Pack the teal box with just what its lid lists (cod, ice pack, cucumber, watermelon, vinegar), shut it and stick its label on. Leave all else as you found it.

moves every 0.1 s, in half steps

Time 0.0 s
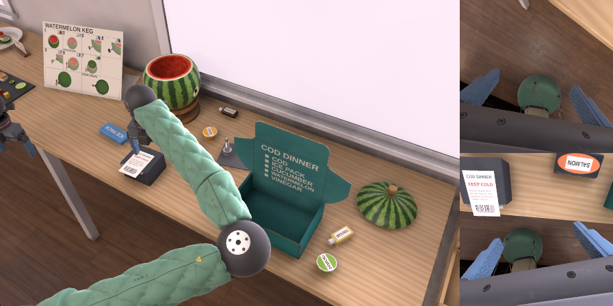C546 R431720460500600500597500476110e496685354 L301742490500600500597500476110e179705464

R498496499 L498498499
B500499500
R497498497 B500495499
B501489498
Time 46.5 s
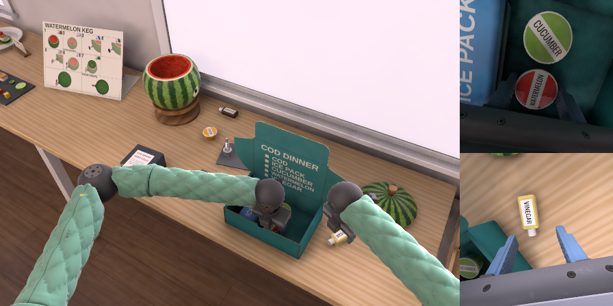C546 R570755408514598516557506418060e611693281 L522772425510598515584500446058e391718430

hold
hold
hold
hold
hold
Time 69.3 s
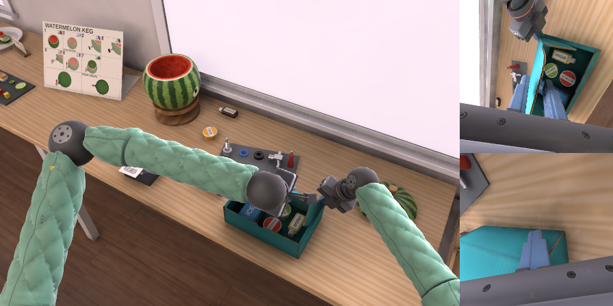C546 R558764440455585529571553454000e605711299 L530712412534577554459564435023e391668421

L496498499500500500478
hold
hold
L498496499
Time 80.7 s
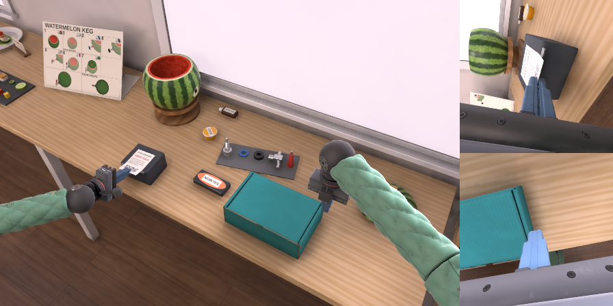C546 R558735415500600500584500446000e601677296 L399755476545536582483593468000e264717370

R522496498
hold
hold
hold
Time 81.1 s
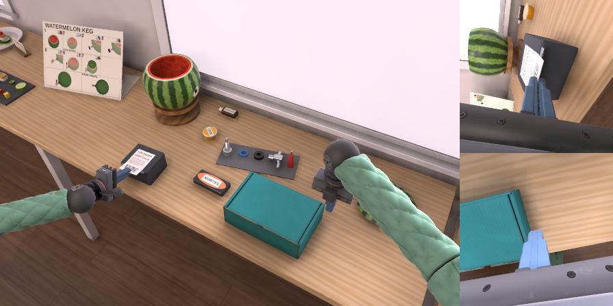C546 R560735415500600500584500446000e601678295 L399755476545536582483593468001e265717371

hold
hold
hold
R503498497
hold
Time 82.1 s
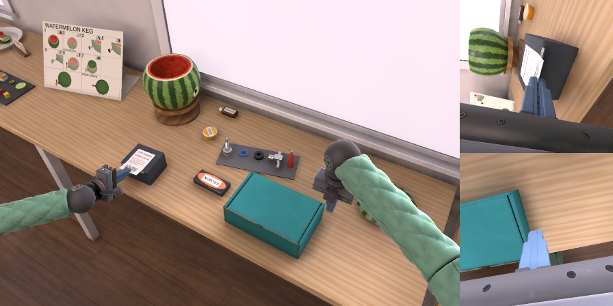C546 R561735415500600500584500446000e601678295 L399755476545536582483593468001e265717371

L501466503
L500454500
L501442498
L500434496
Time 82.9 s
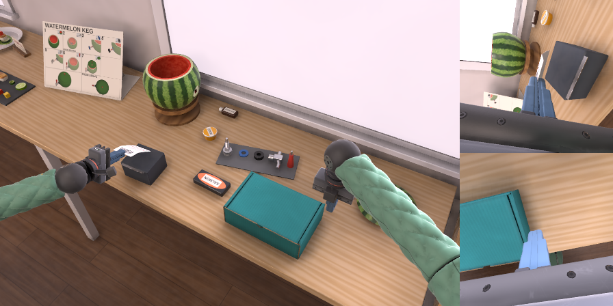C546 R561735415500600500584500446000e602678294 L400731477545537581483593467000e264715370

L563460475e536464550
L590474466502502501500
L602490462
L605500461500502500500
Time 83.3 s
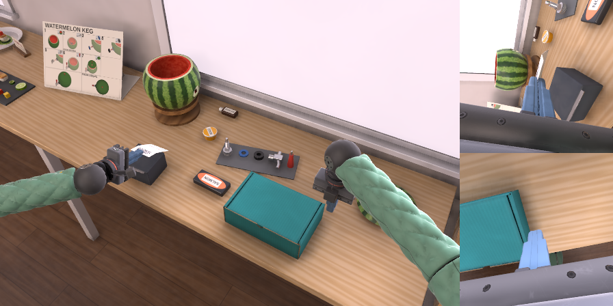C546 R561735415500600500584500446000e602678294 L416727471545537581482593467000e273708382

L603502460e575460578
L603498460500502500500e582454576
Re496502511 L603498460
L603500460500502500500
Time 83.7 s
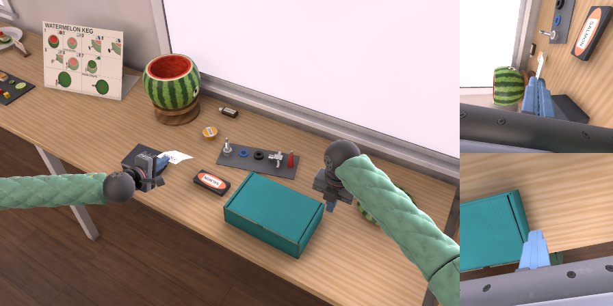C546 R561735415500600500584500446000e601677294 L441728462546537581482593467000e289699397

L603498460
L603500460500502500500
L602498464
L600500461500502500500e606476558
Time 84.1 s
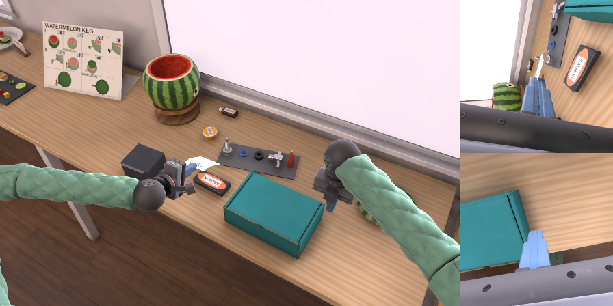C546 R561735415500600500584500446000e601677294 L461729456547537580482593468000e310693411

L603500460500504500500e615476553
L603498460e616480549
L600498461e620484544
L600498461500502500500e620486538
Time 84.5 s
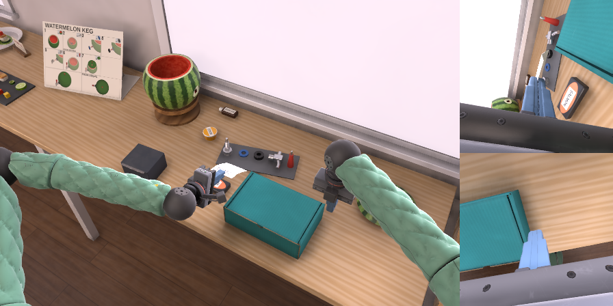C546 R561735415500600500584500446000e601677294 L483729448548537579481593468000e333687420

L603500460e620488533
L600500461e618494528
L602498462503502499500e622500523
L597498464e616500517
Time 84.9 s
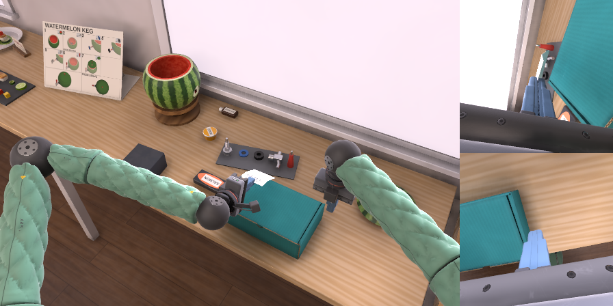C546 R561735415500600500584500446000e601677294 L508730439549537579481593469000e358684426

L590500466500502500500e607500511
L574498470e588500506
L548498480500502500500
L524496488
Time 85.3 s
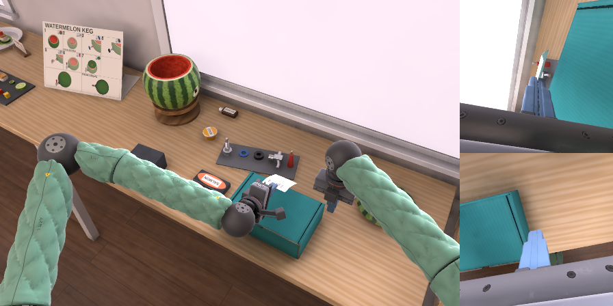C546 R561735414500600500584500446000e601677294 L523731434550537578480593469000e376683427

L504496495
hold
hold
hold
hold
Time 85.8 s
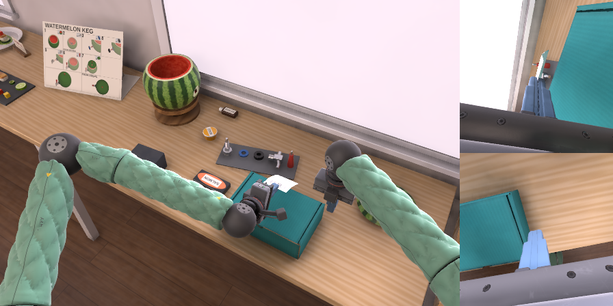C546 R561735414500600500584500446000e601677294 L523730434550537578480593469000e377683427

L496498500
L493498502
hold
hold
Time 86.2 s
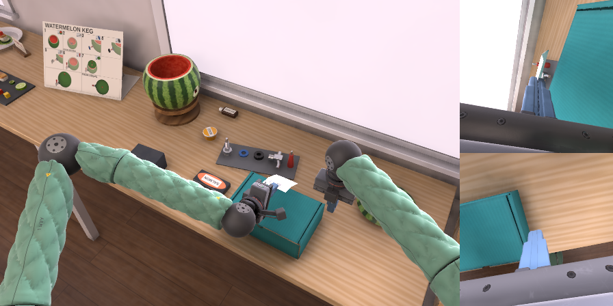C546 R561735414500600500584500446000e601677294 L522731434550537578480593469000e377683427

hold
L495514492
L492532482500502500500
L486540475
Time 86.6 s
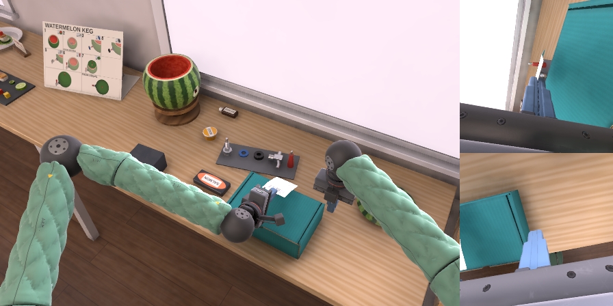C546 R561735414500600500584500446000e601677294 L522735431551537578480593469000e377686427

R496498500 L483536476e504524506
R484500509 L483534476e507522505
R471504521 L484534479e507526505
R451508537 L487534484e504526506
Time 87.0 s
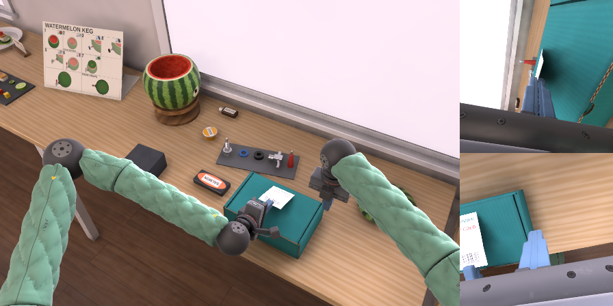C546 R557736418500600500584500446000e600677297 L518743427551537578480593469000e377689428

R438512551 L488534487
R428514558e456512582 L492532488
R426518559e451512582 L493528491
R424520559e446514584 L496516494
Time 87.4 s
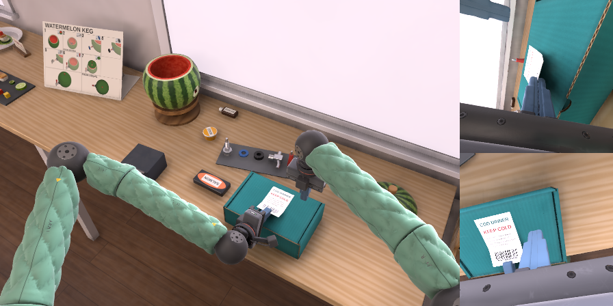C546 R542741431500600500584500446000e592677311 L517751425551537578480593469000e378693429

R428526554e448520579
R436532544e455526568
R446536535e460530560
R462538522e472532545
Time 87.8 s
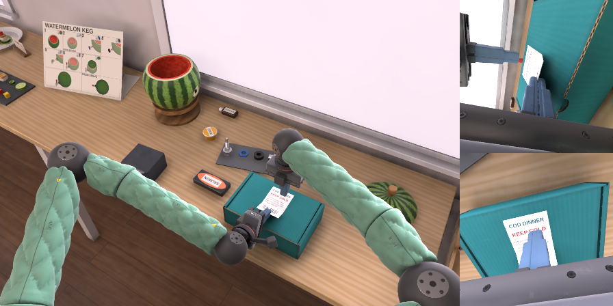C546 R529748440500600500584500446000e583680324 L517751425551537578480593469000e378694429

R479534511e484532530
R490528503e490526522
R498522499 L499498497500500500513
L499496497
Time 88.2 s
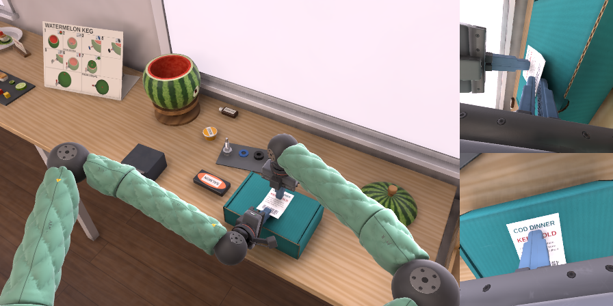C546 R528754441500600500584500446000e581683327 L517751425551537578480593469013e378694429

R501508498
hold
hold
hold
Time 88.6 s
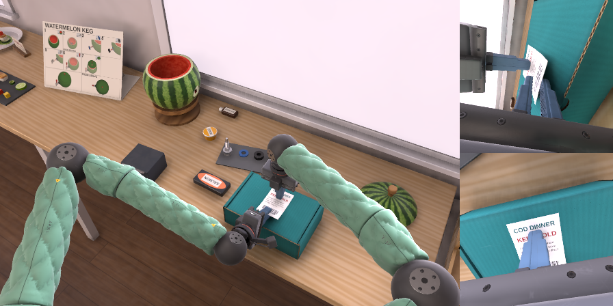C546 R528754441500600500584500446000e581683327 L517751425551537578480593469013e378694429

hold
hold
L501498498
hold
hold
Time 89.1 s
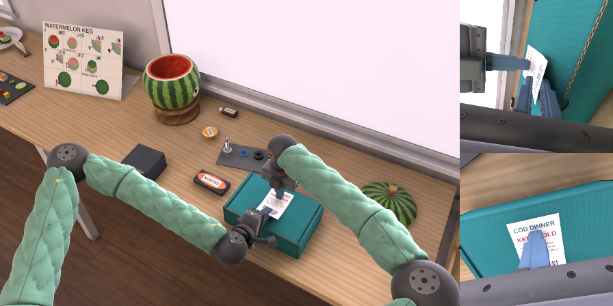C546 R528754441500600500584500446000e581683327 L517751425551537578480593469013e378694429

L493496484
L482492469498500499505
L467486464497500503500
R499504497 L453482465494500504523e469484497
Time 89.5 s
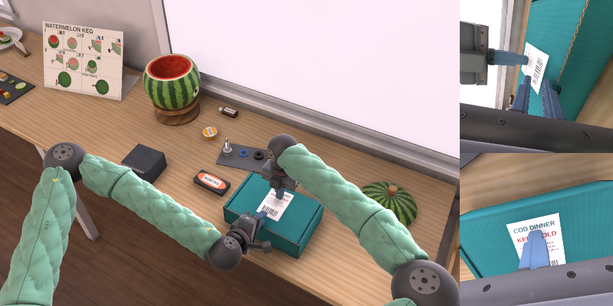C546 R528754441500600500584500446000e581683327 L512749419551539577478592467028e376694429

R500490496 L435472475486500508500
R497476490 L415468487480498514522
R482472474 L406460505479498516500
R470480456e505494491 L410458517480500514524e393474478
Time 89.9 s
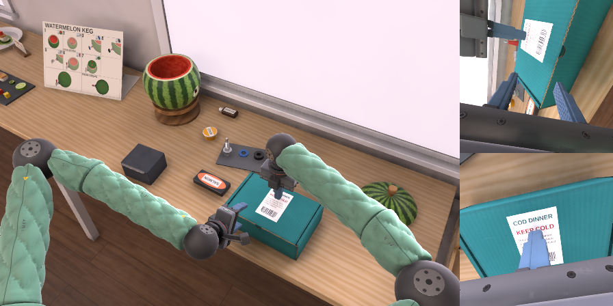C546 R525751438500600500584500446000e582681325 L494742419546553571471585455068e359687426

R475498460e506502496 L412460524477500515500e389476472
R486514475e503514503 L414460529477500515522e394482468
R496526488e501522509 L418462530480500514500e399490468
R501522496 L425466529480500514510e415494470
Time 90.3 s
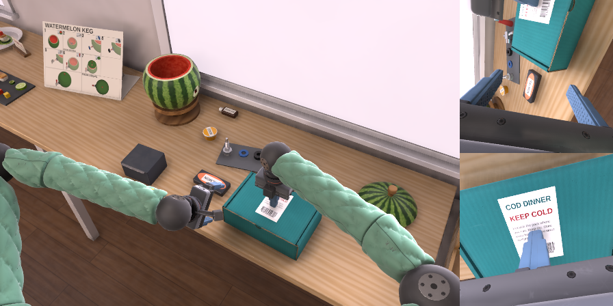C546 R522753433500600500584500446000e584681323 L478735424541567562464575444101e334682419

R501512496 L440472522483500511500
R501502496 L461480513489500506500
R500490496 L481488505
R497476490
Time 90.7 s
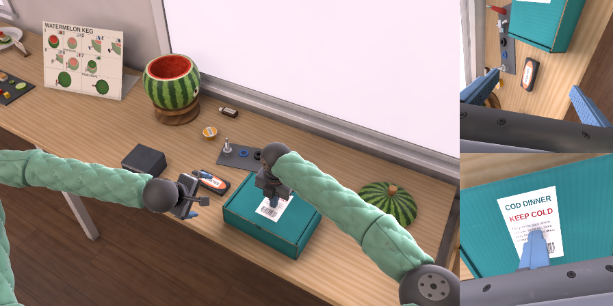C546 R522753433500600500584500446000e584681323 L468731428537574556460567438110e324681415

R485472473 L501496496
R474480456e506494490
R475500458e503502497
R485514473e500512504
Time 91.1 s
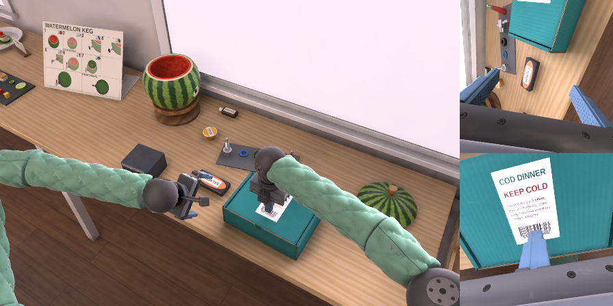C546 R517751426500600500584500446000e586679320 L468731428537574556460567438110e323681415

R494522489e498518510
R500522496e498520512
R501512498
hold
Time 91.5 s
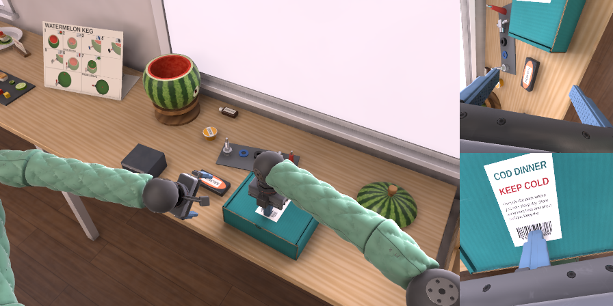C546 R517754425500600500584500446000e586680320 L468731428537574556460567438110e324681415

hold
hold
R504486495499500502510
R505462491499500502535
R515436472
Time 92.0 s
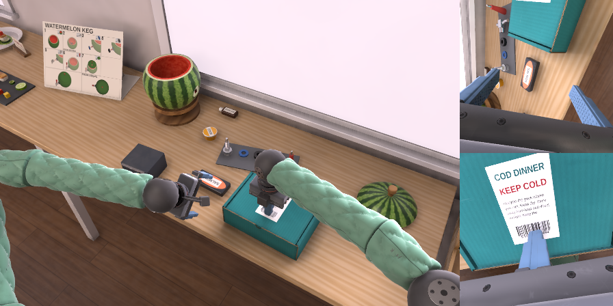C546 R518751425500600500584500446001e587679319 L468731428537574556460567438110e324681415

R526424450500500500540e520470458
R536420435500500500540e525466445
R538420429500500500540
R538428429500500500534
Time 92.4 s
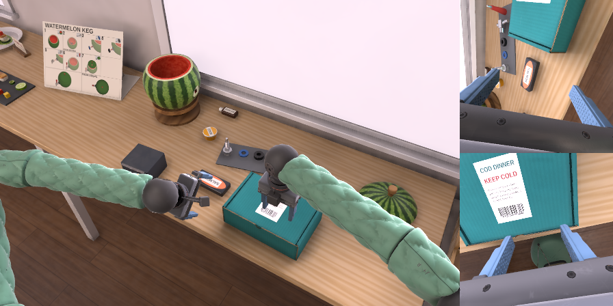C546 R524735412500600500584501446081e593671306 L468731428537574556460567438110e324681415

R538434435500500500528
R532444446
R519462462e510490474
R510480480
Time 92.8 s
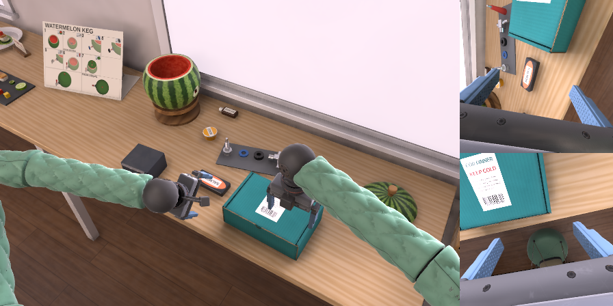C546 R530724402500600501584501446109e598668294 L468731428537574556460567438110e323682415

R504490491
hold
R501498498
hold
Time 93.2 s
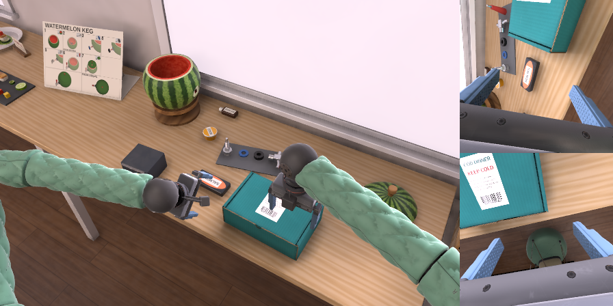C546 R531723401500600500584500446109e598667293 L468731428537574556460567438110e323681415

hold
hold
hold
hold
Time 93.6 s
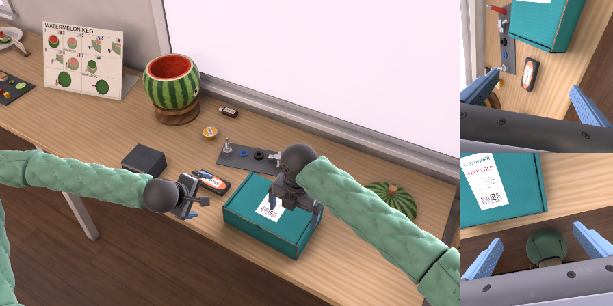C546 R531723401500600500584500446109e598667293 L468731428537574556460567438110e323681415

hold
hold
hold
hold
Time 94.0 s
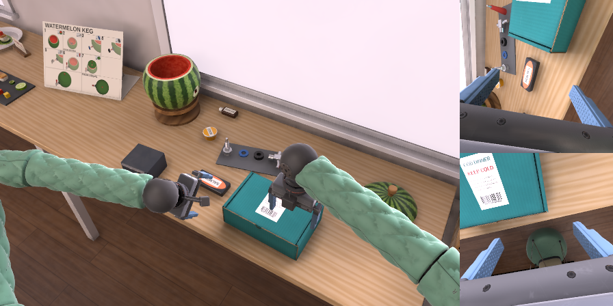C546 R531723401500600500584500446109e598667293 L468731428537574556460567438110e323681415

done
